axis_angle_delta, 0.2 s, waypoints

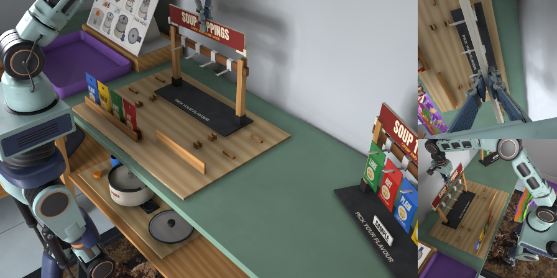R 662 -10 327, 6 -4 -100, 100 3 6, 7. Base. Camera -392 -1250 1050, 53 61 -59, 76 -65 0

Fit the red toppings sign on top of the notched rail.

position: 0.0 -0.3 -1.4; rotation: 0.66 -0.75 0.02 0.7; gripper: 0.0
base: 0.0 0.0 0.0
